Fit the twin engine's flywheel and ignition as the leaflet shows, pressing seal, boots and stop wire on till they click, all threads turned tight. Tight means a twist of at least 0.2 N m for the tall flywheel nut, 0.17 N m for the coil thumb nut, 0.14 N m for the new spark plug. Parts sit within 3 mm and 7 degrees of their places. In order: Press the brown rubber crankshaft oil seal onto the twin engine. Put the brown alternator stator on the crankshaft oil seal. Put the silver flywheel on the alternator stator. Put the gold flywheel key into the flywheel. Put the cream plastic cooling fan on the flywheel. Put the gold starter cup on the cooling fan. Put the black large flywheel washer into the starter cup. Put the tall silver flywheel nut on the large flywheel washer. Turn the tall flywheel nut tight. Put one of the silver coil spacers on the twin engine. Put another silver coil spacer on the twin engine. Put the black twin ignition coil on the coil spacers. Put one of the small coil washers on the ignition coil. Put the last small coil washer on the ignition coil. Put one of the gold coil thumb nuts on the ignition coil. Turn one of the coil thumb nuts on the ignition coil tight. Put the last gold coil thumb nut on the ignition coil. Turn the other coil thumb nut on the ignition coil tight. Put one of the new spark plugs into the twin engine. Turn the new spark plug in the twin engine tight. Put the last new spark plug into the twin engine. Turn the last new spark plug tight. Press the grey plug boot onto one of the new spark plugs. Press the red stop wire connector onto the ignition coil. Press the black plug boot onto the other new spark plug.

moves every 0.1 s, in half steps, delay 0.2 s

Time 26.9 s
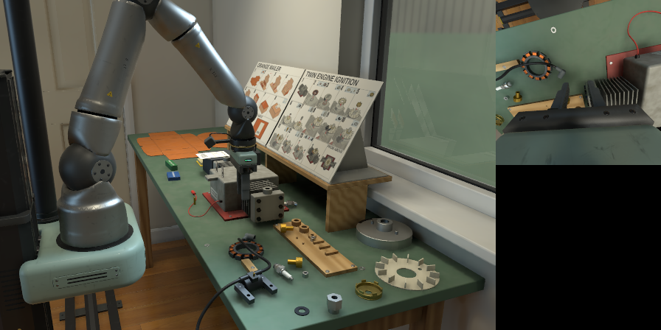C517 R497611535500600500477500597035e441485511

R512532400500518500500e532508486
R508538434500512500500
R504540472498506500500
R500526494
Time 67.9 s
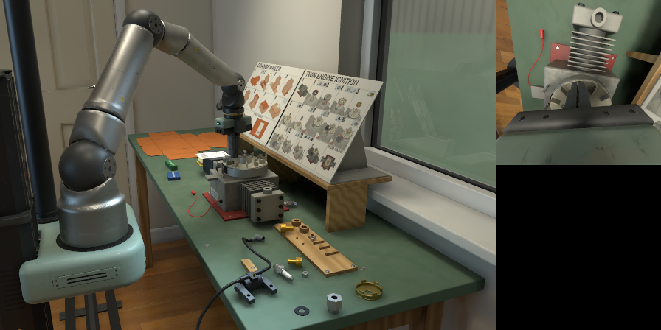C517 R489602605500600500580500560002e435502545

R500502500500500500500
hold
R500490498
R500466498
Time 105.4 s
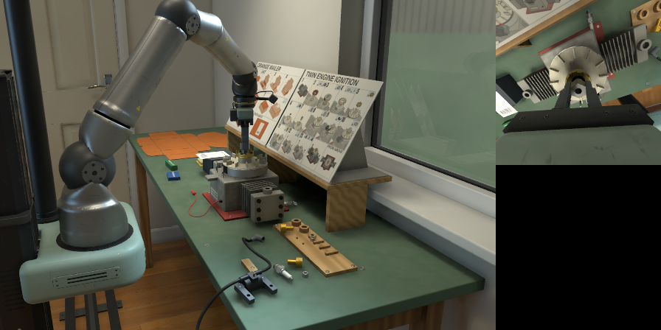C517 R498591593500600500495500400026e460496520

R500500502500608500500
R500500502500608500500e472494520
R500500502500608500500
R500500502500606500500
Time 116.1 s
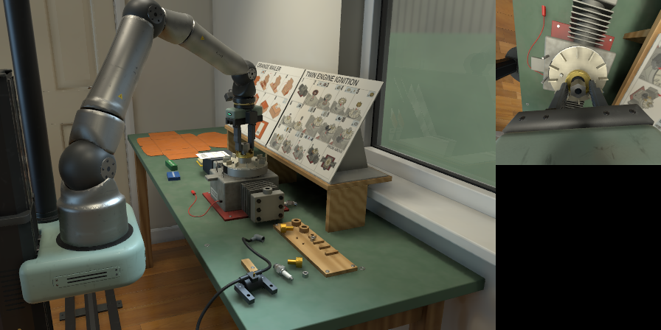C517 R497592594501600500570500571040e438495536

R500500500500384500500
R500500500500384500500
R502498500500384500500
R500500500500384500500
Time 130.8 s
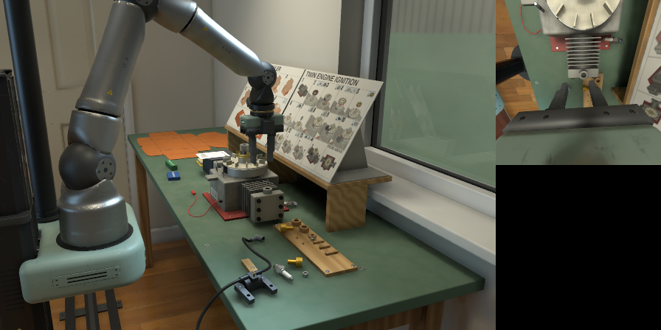C517 R511591549500600500591500543040e440486517

R532542394498492500500
R532542396500490500500
R532540396500490500500
R532540394500492500500
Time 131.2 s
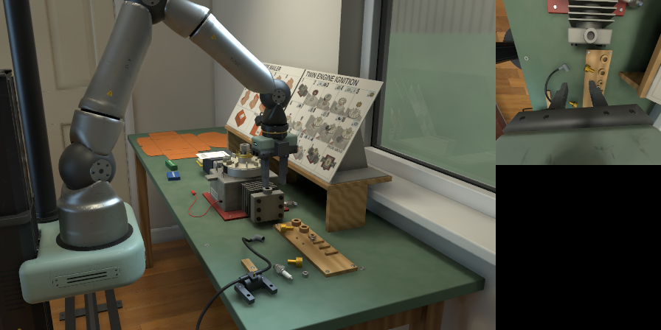C517 R518600526500600500588500548040e447487512

R532542396500492500500
R532542396498492500500
R530542398498492500500
R530542400500490498500
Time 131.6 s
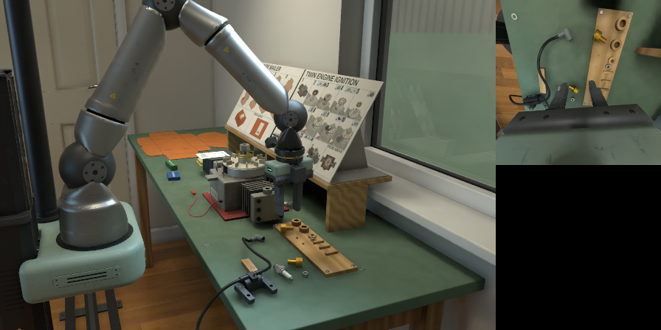C517 R525609503500600500584500554040e458490507

R528544410500492498500
R516548444500496500500
R506546480e534526498
R502528496
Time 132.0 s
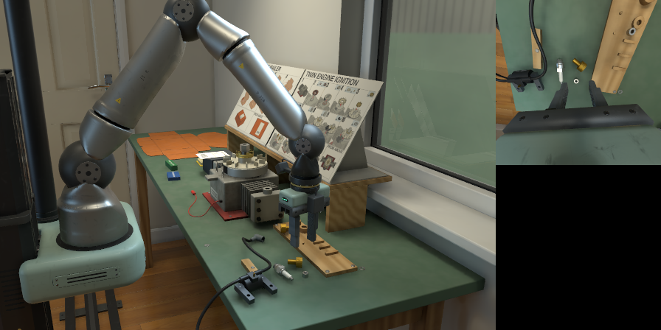C517 R532619481500600500580500560040e470496499

hold
hold
hold
hold
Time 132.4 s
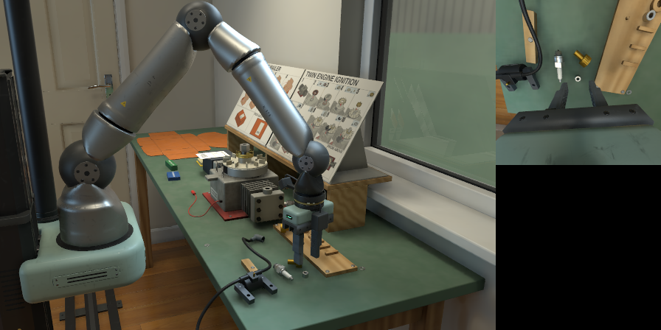C517 R533626479500600500580500560040e475500499

hold
R498524500500500500484
R498548502
R500550500
R500538500500502498500
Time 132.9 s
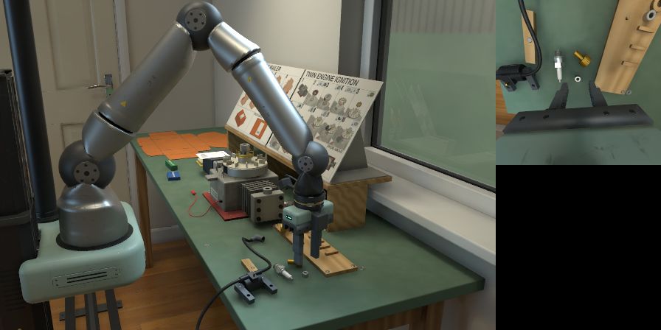C517 R533627479500600500580500560026e476501499

R500522500
R500506500500500500500
hold
hold
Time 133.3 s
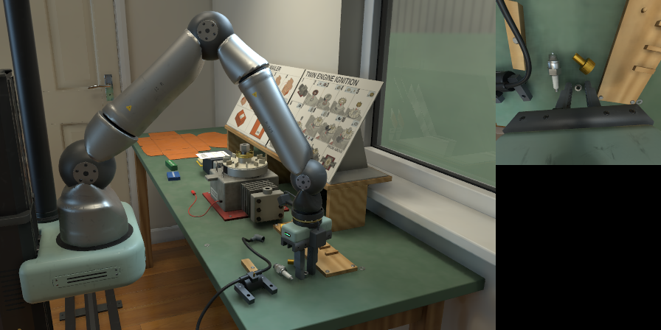C517 R533636479500600500580500560024e481505498

R500500500500500500476
hold
hold
hold
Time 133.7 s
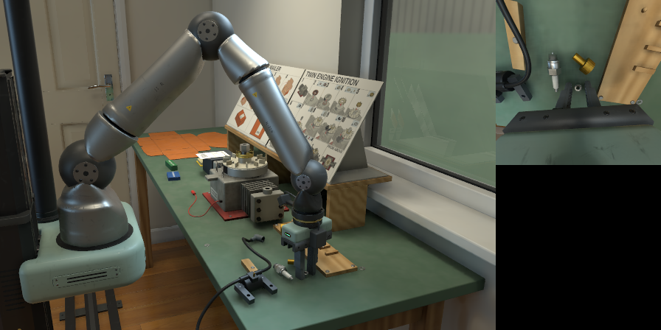C517 R533636479500600500580500560015e481505498

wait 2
R500476500
R498452504500498500500
R490442518500490500500
R480444538500482500500
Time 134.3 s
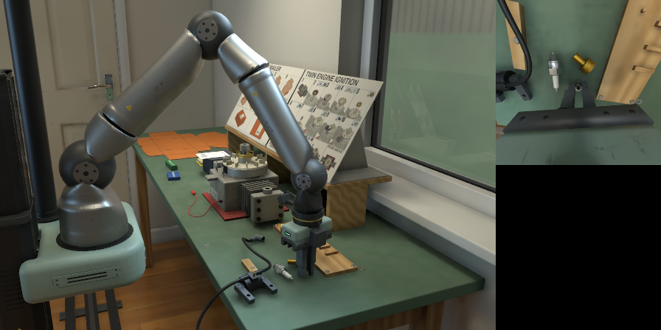C517 R533634479500600500580500560012e480504498

R468444562500470500500
R458444580500460500500
R454448588498458502500
R452452592498456502500
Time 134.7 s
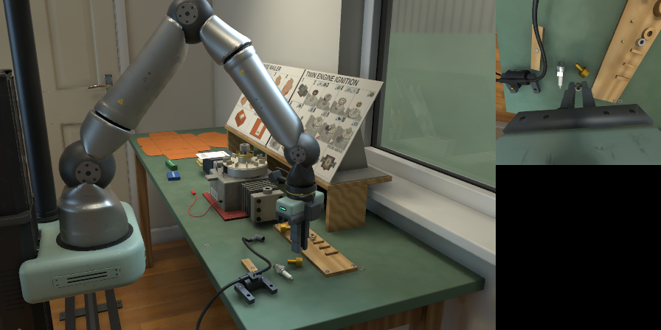C517 R528621487501600500571499570012e469495501

R452460594500456500500
R452468596502456500500
R452474598500458502500
R450476600500458502500
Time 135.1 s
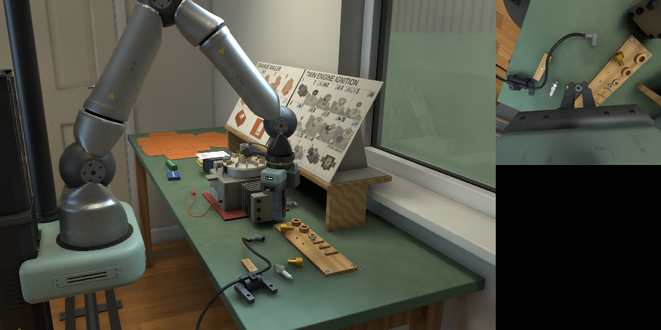C517 R518611507501600499544500590012e454487504

R448476600500456500500
R450476598500456500500
R450476600500456500500
R450476600502458502500
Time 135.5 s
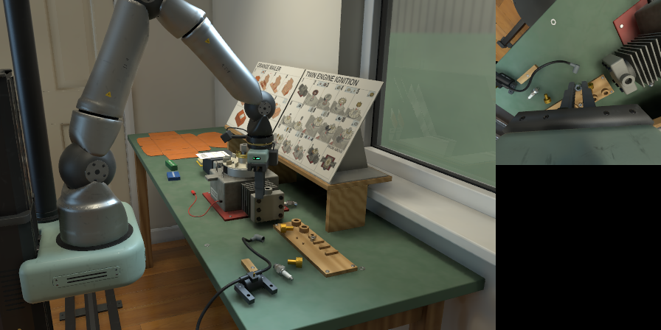C517 R506605529501600499512500599012e444484506

R450476600502458500500
R450476600500456500500
R450476600500456500500
R452478598500456502500
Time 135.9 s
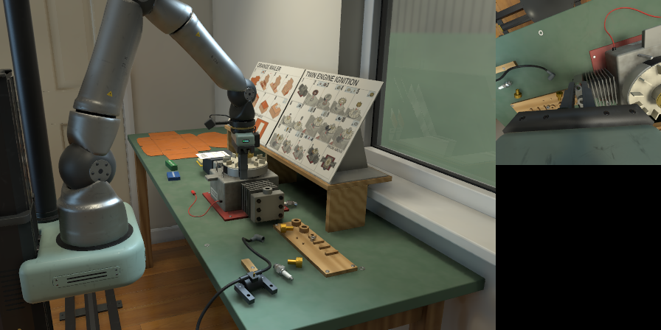C517 R495600551501600500479500598012e439483509

R452482592500460502500
R458492582500464500500
R474516552502478500500
R490534518502492500500
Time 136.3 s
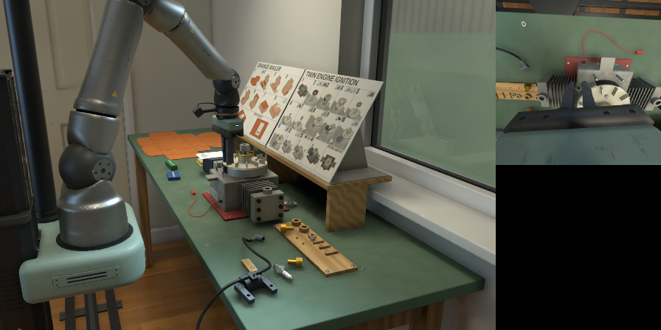C517 R484595572500600500448501586012e437484515

R500526502
hold
hold
hold
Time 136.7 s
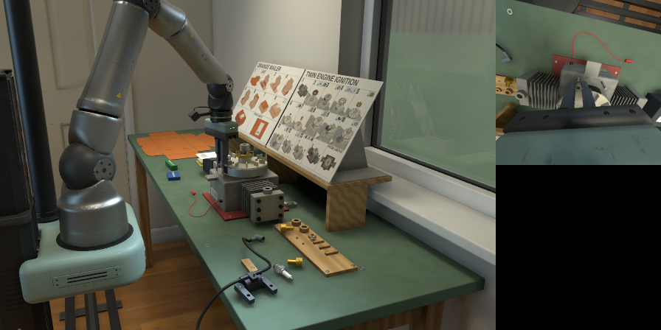C517 R481599579501600500440500580012e438486519

R500502498
hold
R500506498
R500508498
R500510500
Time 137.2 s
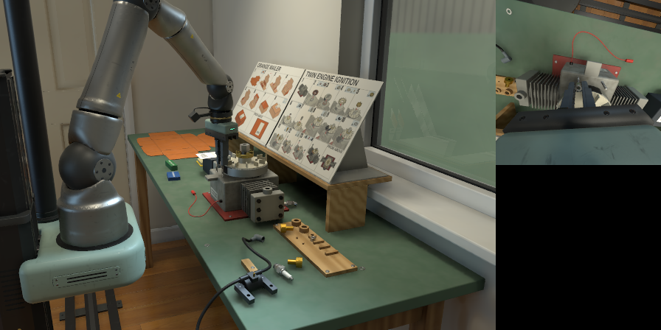C517 R481599579501600500440500580012e438486519

R500512500
R500512500
R500512500
R500512500
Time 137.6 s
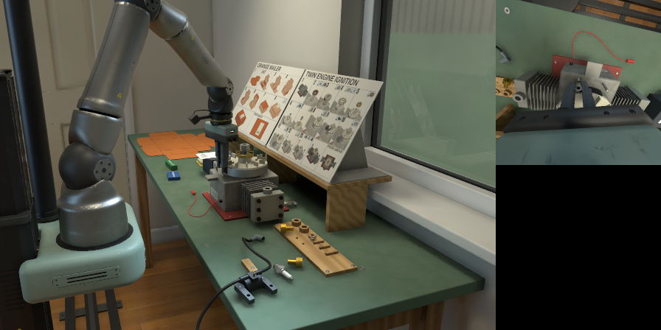C517 R481602579501600501440500580012e439487520

R500512500
R500510500
R500510500
R500512500
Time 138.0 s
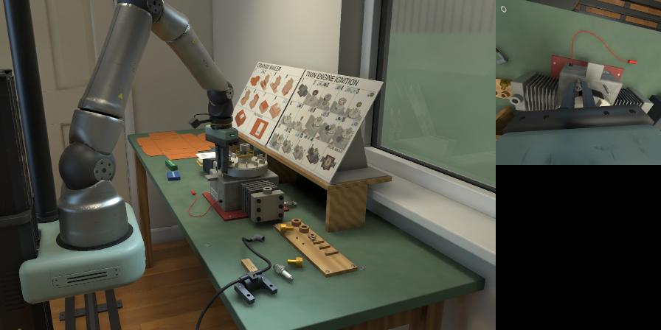C517 R481604579501600500440500580012e440488521

R500512500
R500512500
R500510500
R500510500
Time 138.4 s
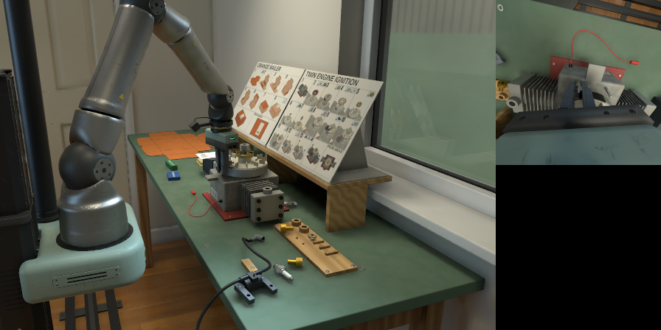C517 R481607579501600500440500580012e441489523

R500512498
R500512500
hold
hold
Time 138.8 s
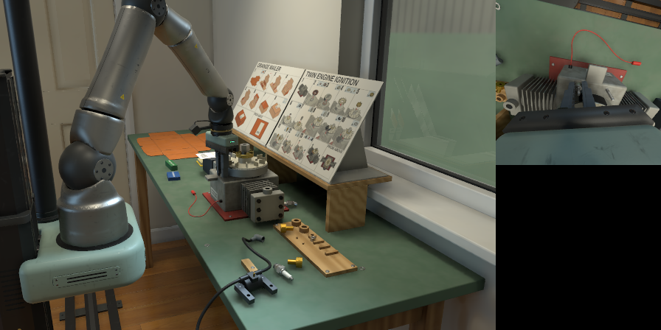C517 R481609579501600501440500580012e442489524

R500502500500500502510
R500502500500500502507
hold
hold
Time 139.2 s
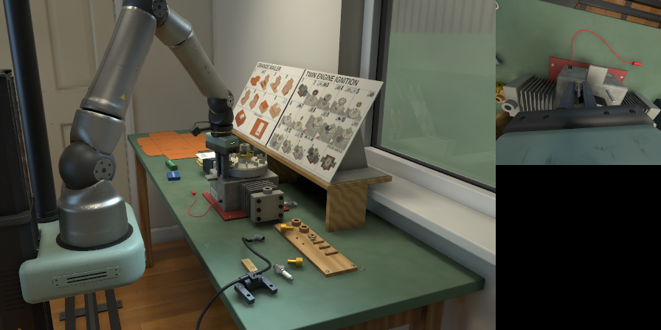C517 R481610579500600500440500580023e442490524

R500494500
R500474500
R502452498500500498500
R508446490500496498500
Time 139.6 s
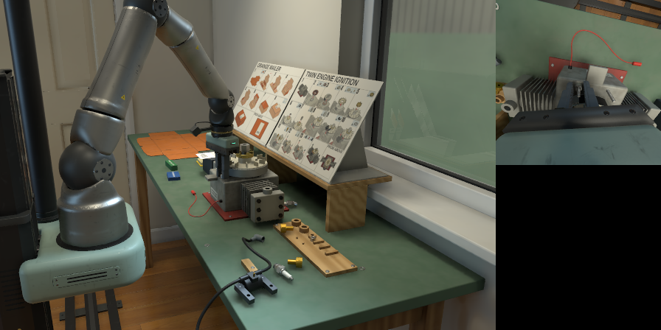C517 R481610579500600500440500580019e442490524

R520452478502490496500
R544474452508478492500
R564496430512468490500
R576514424514464488500
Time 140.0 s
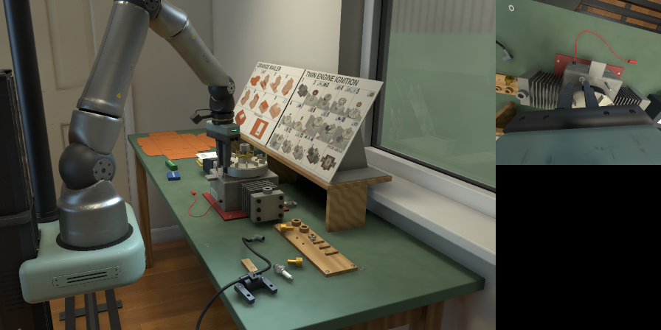C517 R483599576502600501437500578019e439486517

R580522426516462488500
R580526426516462488500
R580528426516462490500
R580528428516462490500
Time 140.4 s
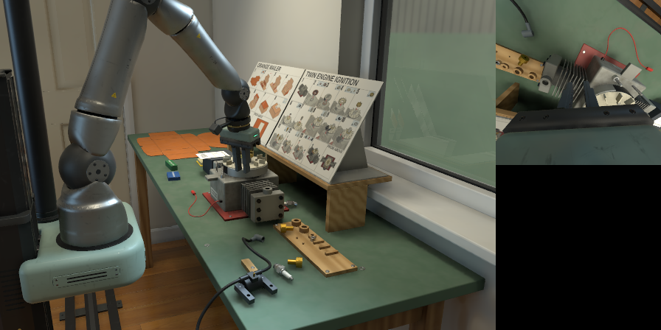C517 R499601561508599513419499558019e443484507

R580526428518462490500
R578526426518460494500e572528436
R578526426518460496500e576536428
R576526428520462496500
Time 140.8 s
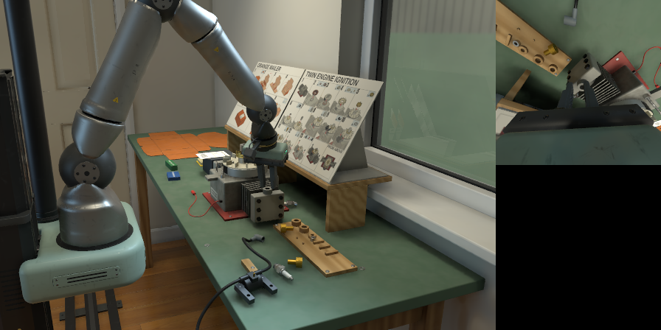C517 R516607545509595528406499533019e456487496

R574526426520462496500
R572528430518464496500
R562532440516470496500
R536540464510482498500
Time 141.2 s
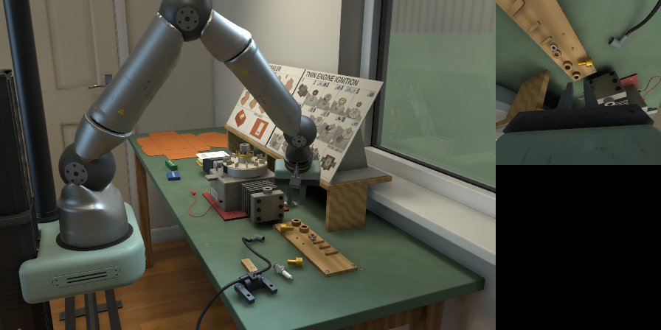C517 R533612529500590543400499504019e473497479

R512542488
R500526500
R500508500500500500500
hold
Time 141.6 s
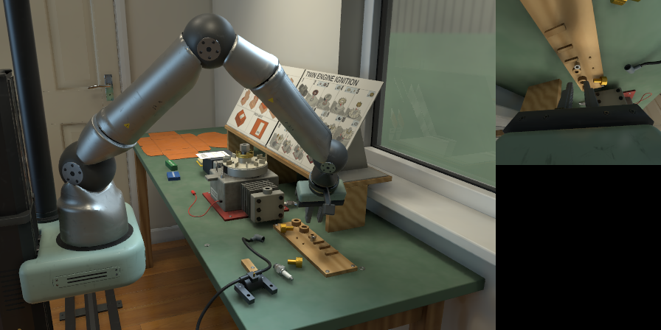C517 R542621520494586550401500489019e483508470

hold
R500522500500500500505
R500546498
R500550498
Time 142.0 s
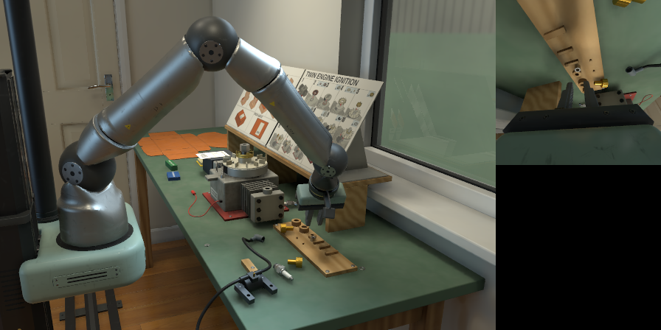C517 R542622520494586550401500488019e484508469

R498538500498502498500
R498522500
R500508500500500500500
hold
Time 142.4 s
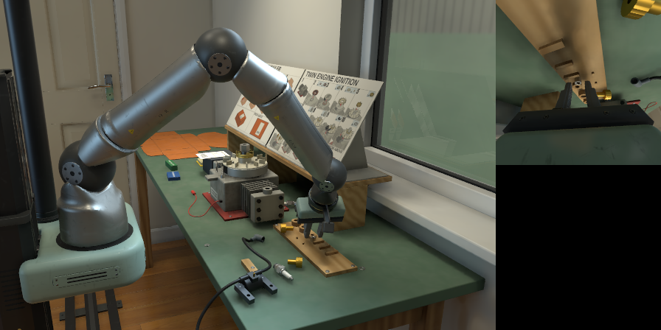C517 R542631520495587550401500489024e488514468

hold
R500498500500500500475
hold
R500500500
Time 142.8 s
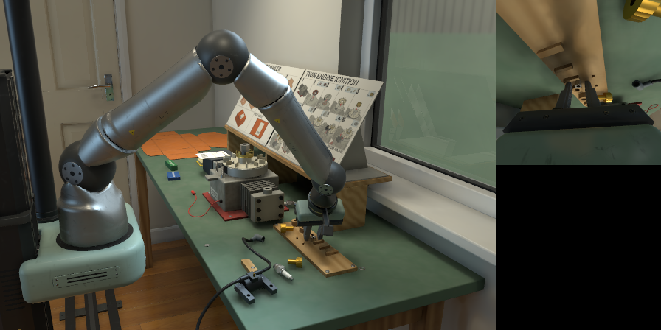C517 R542632520495587550401500489024e489514468

hold
hold
hold
R500476494
R498450492500502502500
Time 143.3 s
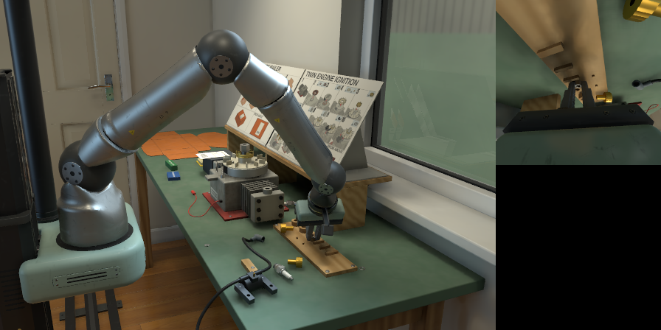C517 R542632520495587550401500489012e489514468

R482442506502510512500
R464448532504522524500
R442448558506534536500
R428448574508542544500e468462540
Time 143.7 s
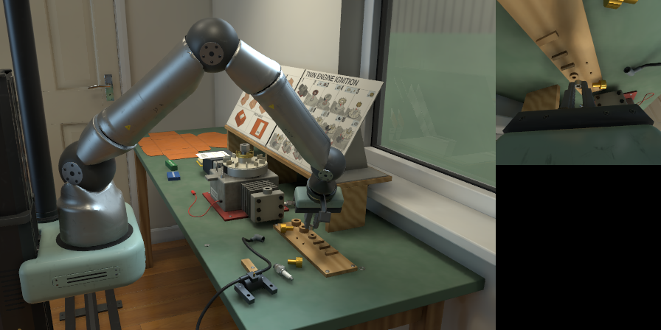C517 R539622521492586551400494495012e484509469

R424450582508546546500
R424450582506546544500
R426450580500544536500
R426452580492544528500
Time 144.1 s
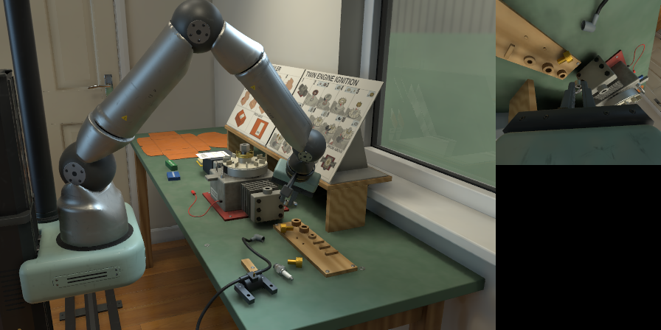C517 R524611537484579559411463526012e477500477

R426452578486542520500
R430454576482540514500
R430460576478540510500
R432466576476540504500
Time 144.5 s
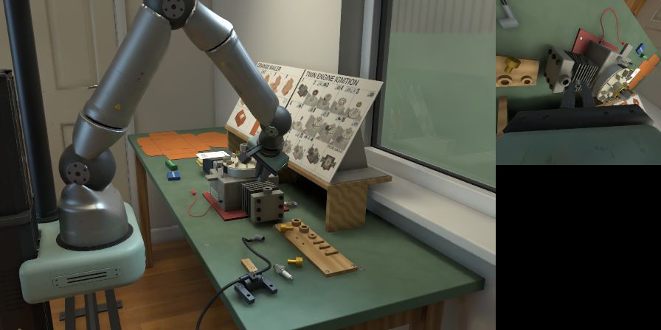C517 R507600554489581558433451555012e462489486

R444478566478536496500
R456488556480532490500
R462494552480528486500
R464494548482526484500
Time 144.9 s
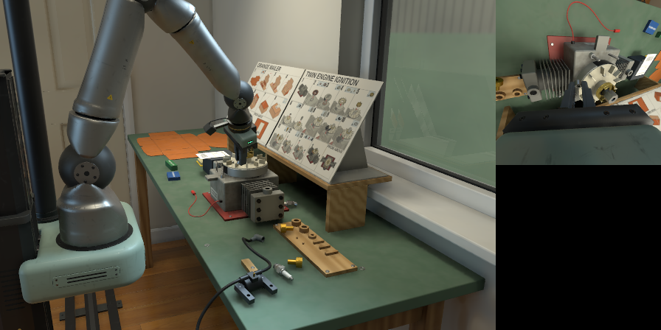C517 R494594569503589545452462579012e443482497

R468496544486524484500
R470498540486524482500
R472496540484524482500
R470498542484524480500
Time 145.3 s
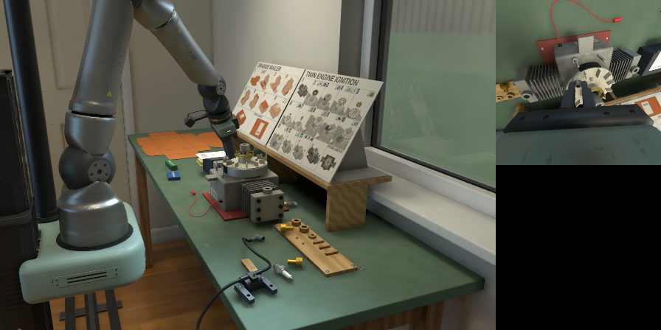C517 R486593579521593531464478591012e433481504

R468500546484528474500
R464498550482528470500
R472510538486522476500
R486532518494512488500
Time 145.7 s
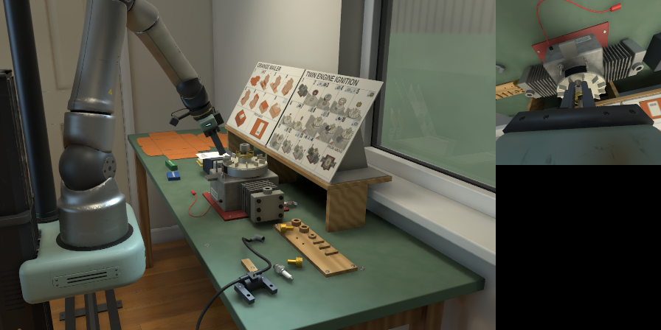C517 R479593589541590513480495598012e425483516

R496534506
R498516502
hold
R500500498
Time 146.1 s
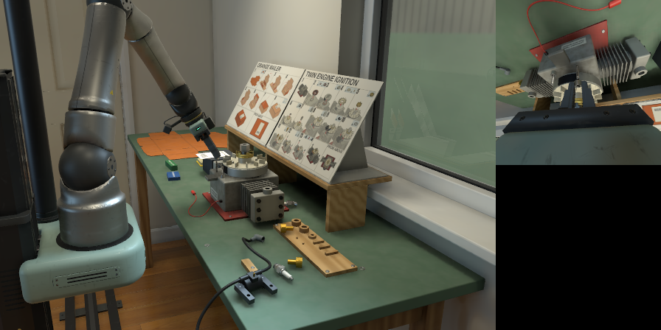C517 R476598593550587506488501599012e421487527

hold
hold
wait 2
R500502500500502498500
R500506500
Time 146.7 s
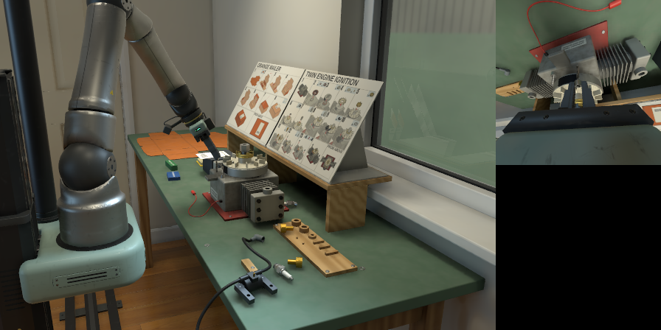C517 R476598593549587506488500599012e421487527

R500510500500500500500
R500512500
R500512500
R500512500
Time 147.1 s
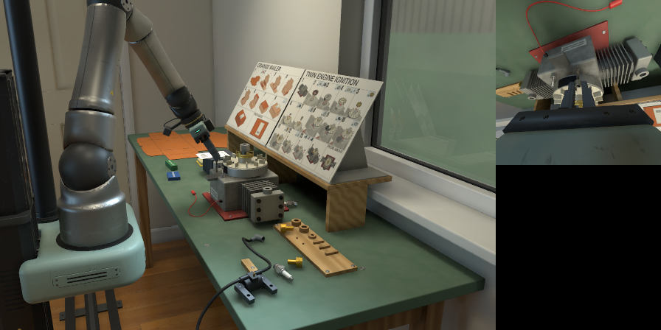C517 R476599593550586506489500599012e421487528

R500512500
R500512500
R500510500
R500510500
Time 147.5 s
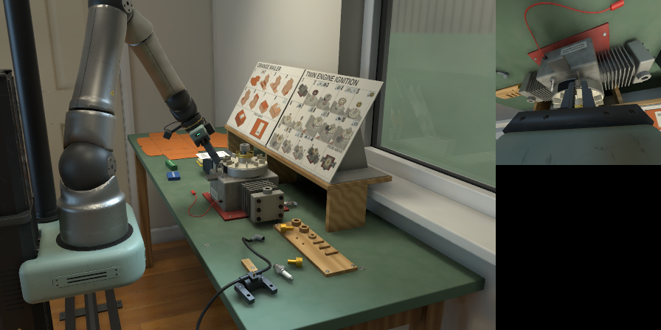C517 R476602593550586506489500599012e421488530

R500512500
R500512500
R500510500
R500510500
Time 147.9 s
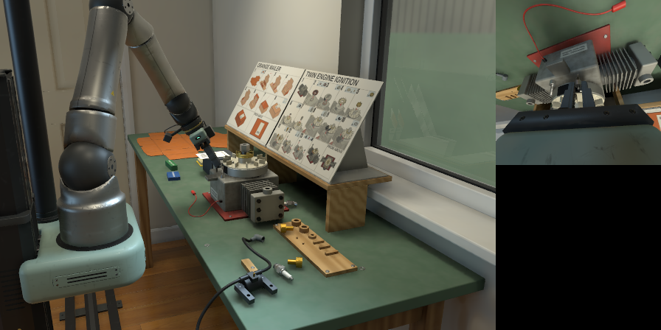C517 R476605593550586505489500599012e421489531

R500512500
R500512500
R500510500
R500510500
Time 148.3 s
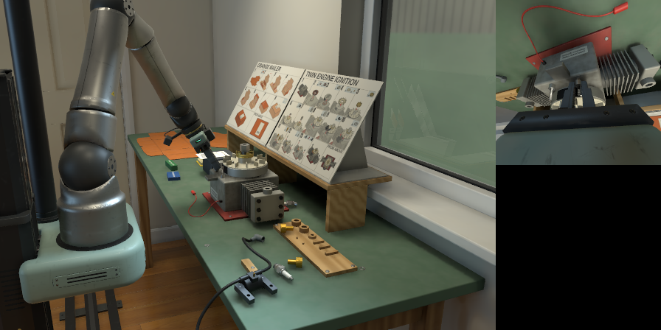C517 R476607593550586506488500599012e421490533

hold
hold
R500502500500500500510
R500502500500500500508
